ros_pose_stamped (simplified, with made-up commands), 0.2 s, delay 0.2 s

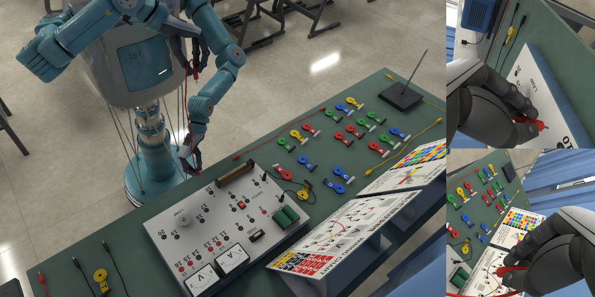R 533 -38 540, 46 -4 -89, 8 100 0, 4, tips 15 34 125, 24 53 126, 6 54 125. L 536 -62 127, 45 8 -89, -17 98 0, 4, tips 15 -34 124, 24 -51 126, 7 -56 125. Base. Camera 1113 -382 1026, -51 39 -77, 59 81 1
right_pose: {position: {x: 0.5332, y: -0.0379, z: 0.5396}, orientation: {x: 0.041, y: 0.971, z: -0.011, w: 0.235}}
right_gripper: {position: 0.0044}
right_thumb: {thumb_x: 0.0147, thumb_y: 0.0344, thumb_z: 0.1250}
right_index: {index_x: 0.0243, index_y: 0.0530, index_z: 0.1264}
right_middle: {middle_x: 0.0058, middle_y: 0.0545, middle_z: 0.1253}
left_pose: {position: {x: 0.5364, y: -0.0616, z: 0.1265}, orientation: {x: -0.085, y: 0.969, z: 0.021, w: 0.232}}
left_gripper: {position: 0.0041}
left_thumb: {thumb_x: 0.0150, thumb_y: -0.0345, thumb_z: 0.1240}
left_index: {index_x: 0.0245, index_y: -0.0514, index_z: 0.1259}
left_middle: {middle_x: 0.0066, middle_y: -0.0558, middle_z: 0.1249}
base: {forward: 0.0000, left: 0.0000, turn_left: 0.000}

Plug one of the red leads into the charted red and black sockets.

right_pose: {position: {x: 0.5236, y: -0.0500, z: 0.4536}, orientation: {x: 0.069, y: 0.970, z: -0.015, w: 0.232}}
right_gripper: {position: 0.0000}
right_thumb: {thumb_x: 0.0157, thumb_y: 0.0454, thumb_z: 0.1220}
right_index: {index_x: 0.0223, index_y: 0.0450, index_z: 0.1234}
right_middle: {middle_x: 0.0058, middle_y: 0.0505, middle_z: 0.1233}
left_pose: {position: {x: 0.5230, y: -0.0097, z: 0.1693}, orientation: {x: -0.101, y: 0.967, z: 0.024, w: 0.233}}
left_gripper: {position: 0.0000}
left_thumb: {thumb_x: 0.0160, thumb_y: -0.0451, thumb_z: 0.1204}
left_index: {index_x: 0.0226, index_y: -0.0454, index_z: 0.1237}
left_middle: {middle_x: 0.0062, middle_y: -0.0513, middle_z: 0.1230}
